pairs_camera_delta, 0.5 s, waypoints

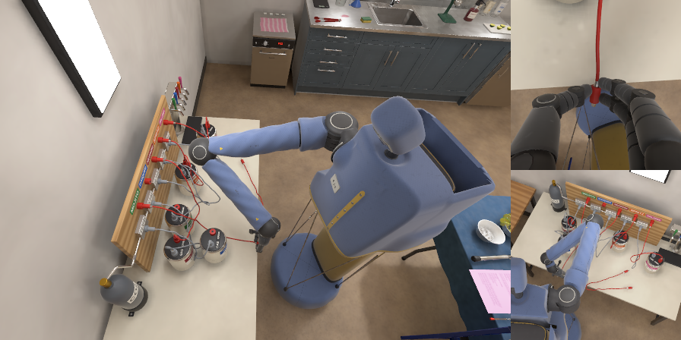R 17 398 1429, -24 53 81, 14 -81 57, 9, tips 0 -17 176, 15 13 178, -15 16 178. Base. Camera 1460, 6 -57 -82

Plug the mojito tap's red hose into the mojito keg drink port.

position x=-12 y=-64 z=-45 rotation rx=-7.0 ry=+31.1 rz=+26.2 grip=-9 thumb thumb_x=+0 thumb_y=+26 thumb_z=-13 index index_x=+0 index_y=-19 index_z=-9 middle middle_x=+0 middle_y=-21 middle_z=-9
